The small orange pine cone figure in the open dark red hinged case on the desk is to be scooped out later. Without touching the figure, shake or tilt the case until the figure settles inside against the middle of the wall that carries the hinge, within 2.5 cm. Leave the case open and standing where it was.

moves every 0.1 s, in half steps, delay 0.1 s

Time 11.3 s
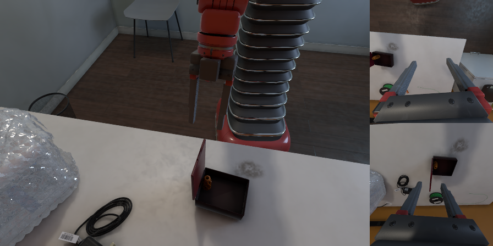C549 R510591324492594466595497468050e519516396 L611574321500600500600500496080e627502368

hold
hold
hold
hold
hold
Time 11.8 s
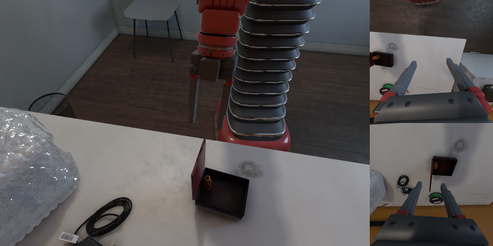C549 R510591324492594466595497468050e519516396 L611574321500600500600500496080e627502368

done
